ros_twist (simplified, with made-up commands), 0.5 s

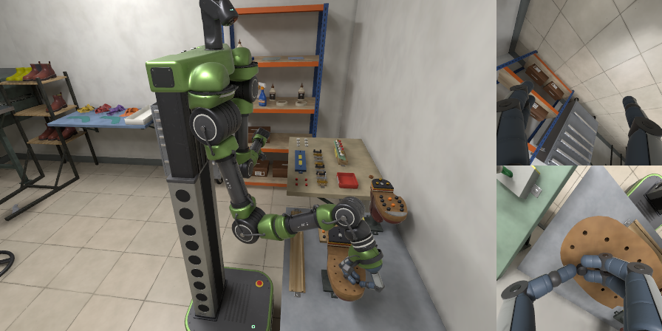R 520 -394 1010, 0 0 -100, -73 68 1, 6, tips 0 -12 129, 12 11 130, -12 12 131. L 83 564 885, -2 48 -88, -70 -63 -33, 126, tips 0 75 145, 12 -74 147, -12 -74 147. Base. Camera 306 -954 1703, -16 86 -48, 99 16 -3

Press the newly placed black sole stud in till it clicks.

right_twist: {linear: {x: -0.006, y: 0.005, z: 0.024}, angular: {x: 0.05, y: 0.06, z: 0.00}}
right_gripper: {position: 0.023}
right_thumb: {thumb_x: 0.000, thumb_y: -0.016, thumb_z: 0.002}
right_index: {index_x: 0.000, index_y: 0.016, index_z: 0.000}
right_middle: {middle_x: 0.000, middle_y: 0.010, middle_z: 0.001}
left_twist: {linear: {x: 0.000, y: 0.000, z: 0.000}, angular: {x: 0.00, y: 0.00, z: 0.00}}
left_gripper: {position: 0.126}
left_thumb: {thumb_x: 0.000, thumb_y: 0.000, thumb_z: 0.000}
left_index: {index_x: 0.000, index_y: 0.000, index_z: 0.000}
left_middle: {middle_x: 0.000, middle_y: 0.000, middle_z: 0.000}
cmd_vel: {linear: {x: 0.000, y: 0.000}, angular: {z: 0.000}}
